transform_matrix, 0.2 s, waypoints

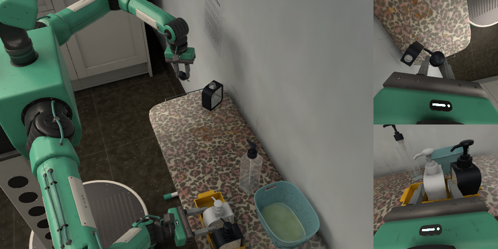R 443 -452 813, 98 -3 -18, -3 -100 -2, 61. L 571 131 928, 4 -4 -100, -83 56 -5, 31. Base. Camera 235 -1018 1882, 19 67 -72, 94 -34 -6
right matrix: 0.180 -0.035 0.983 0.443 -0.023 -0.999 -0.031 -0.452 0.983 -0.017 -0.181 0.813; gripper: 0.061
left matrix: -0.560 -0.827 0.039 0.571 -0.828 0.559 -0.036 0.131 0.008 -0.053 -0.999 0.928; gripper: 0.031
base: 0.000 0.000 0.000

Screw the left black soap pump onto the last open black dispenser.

right matrix: 0.180 -0.033 0.983 0.408 -0.022 -0.999 -0.029 -0.427 0.983 -0.016 -0.180 0.824
left matrix: -0.396 -0.915 -0.081 0.568 -0.872 0.402 -0.279 0.144 0.288 -0.040 -0.957 0.969; gripper: 0.022
